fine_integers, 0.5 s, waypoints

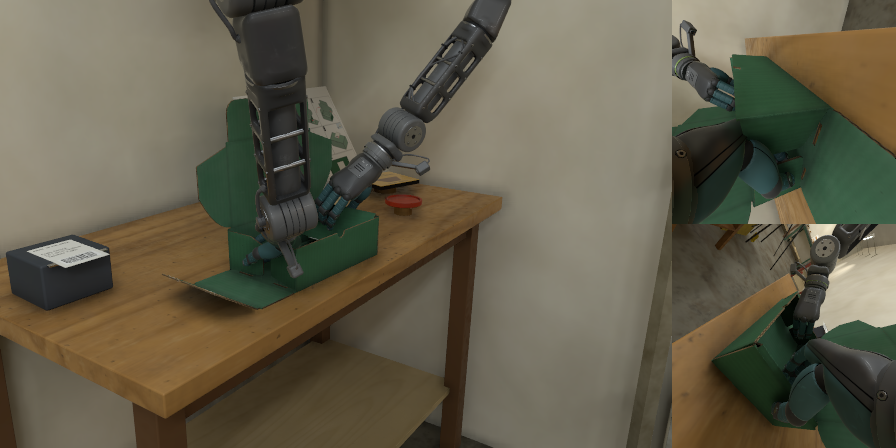R 14 -108 58, 48 -3 -88, 6 100 -1, 29, tips 15 27 123, 21 72 125, 4 70 125, -12 68 122. L 44 106 30, 81 7 -58, -2 100 9, 0, tips 15 -33 123, 21 -47 124, 4 -46 122, -12 -45 120. Base. Camera -665 870 419, 55 -78 -30, -82 -57 1
1421,-10797,5757,719,26443,-303,2905,1511,2671,12349,2091,7187,12483,414,6964,12479,-1223,6779,12166,4419,10625,2985,249,21964,1112,0,1480,-3321,12327,2060,-4668,12406,430,-4610,12192,-1163,-4468,12050,0,0,0

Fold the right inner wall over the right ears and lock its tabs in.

1753,-11493,4512,652,25585,-322,971,1634,4029,12096,2094,6318,12375,416,6481,12404,-1222,6648,12165,4148,10676,2932,286,21874,1118,0,1377,-4578,11957,1938,-3573,11882,480,-4488,12095,-1141,-4314,11994,15,6,5
